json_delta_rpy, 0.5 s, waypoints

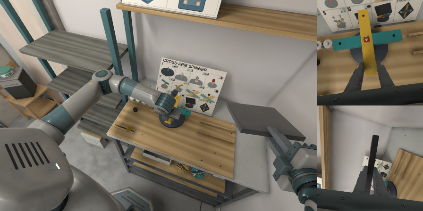R 522 -445 404, 88 29 -37, -35 -12 -93, 16. L 604 -52 114, 37 5 -93, 14 -99 0, 36. Camera 119 -234 851, 56 29 -77, 48 -88 2

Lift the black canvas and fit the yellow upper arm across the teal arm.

{"right": {"position": {"x": 0.0, "y": 0.2, "z": 0.4}, "rotation": {"roll": 0.0, "pitch": -0.3, "yaw": 0.0}, "grip": 0.00}, "left": {"position": {"x": 0.3, "y": 0.2, "z": -1.0}, "grip": 0.39}}
